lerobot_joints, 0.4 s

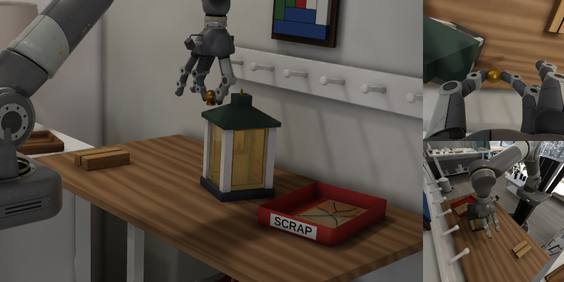R joints -5 40 11 61 -35 94 -106, 719 131 227, 0 1 -100, -4 100 1, 27, tips 0 -26 175, 30 95 176, 0 24 177, -30 103 174. Torso joints 753. Camera -472 -1190 561, 65 72 -25, 75 -66 4
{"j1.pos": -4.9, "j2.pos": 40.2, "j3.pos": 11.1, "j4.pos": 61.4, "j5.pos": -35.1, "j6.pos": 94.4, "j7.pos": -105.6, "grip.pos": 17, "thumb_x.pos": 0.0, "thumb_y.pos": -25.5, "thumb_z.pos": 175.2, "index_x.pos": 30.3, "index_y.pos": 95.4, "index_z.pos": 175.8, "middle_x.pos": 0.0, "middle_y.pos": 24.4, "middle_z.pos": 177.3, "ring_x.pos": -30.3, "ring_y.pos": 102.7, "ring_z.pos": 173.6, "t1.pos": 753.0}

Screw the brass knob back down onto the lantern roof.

{"j1.pos": -0.9, "j2.pos": 38.1, "j3.pos": 13.7, "j4.pos": 61.2, "j5.pos": -38.1, "j6.pos": 97.8, "j7.pos": -126.2, "grip.pos": 8, "thumb_x.pos": 0.0, "thumb_y.pos": -9.8, "thumb_z.pos": 169.6, "index_x.pos": 30.3, "index_y.pos": 95.7, "index_z.pos": 175.7, "middle_x.pos": 0.0, "middle_y.pos": -0.2, "middle_z.pos": 167.7, "ring_x.pos": -30.3, "ring_y.pos": 107.8, "ring_z.pos": 170.1, "t1.pos": 753.0}
